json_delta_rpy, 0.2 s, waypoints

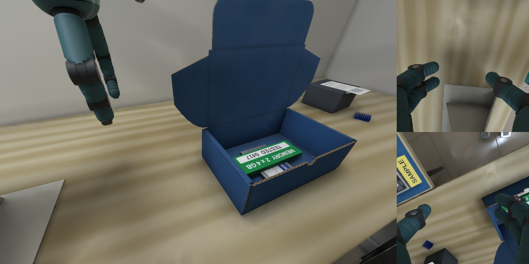R 349 -347 999, 0 1 -100, 1 100 1, 88, tips 0 -53 146, 12 52 147, -12 52 147. L 391 125 966, 0 -1 -100, -90 -43 1, 63, tips 0 40 145, 12 -40 146, -12 -40 146. Base. Head 0 34. Camera 196 0 1046, 82 0 -57, 0 -100 0

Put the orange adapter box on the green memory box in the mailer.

{"right": {"position": {"x": -0.1, "y": -0.2, "z": -0.4}, "rotation": {"roll": 0.0, "pitch": 0.1, "yaw": 0.0}, "grip": 0.70, "thumb": {"thumb_x": 0.0, "thumb_y": -0.1, "thumb_z": -0.1}, "index": {"index_x": 0.0, "index_y": 0.4, "index_z": 0.0}, "middle": {"middle_x": 0.0, "middle_y": 0.0, "middle_z": -0.1}}, "left": {"position": {"x": 32.9, "y": 38.0, "z": -2.0}, "rotation": {"roll": 0.0, "pitch": 0.0, "yaw": 0.5}, "thumb": {"thumb_x": 0.0, "thumb_y": 1.1, "thumb_z": 0.0}, "middle": {"middle_x": 0.0, "middle_y": 0.1, "middle_z": 0.0}}, "base": {"forward": 0.0, "left": -0.2, "turn_left": 0.0}, "head": {"pan": 0.2, "tilt": 0.0}}
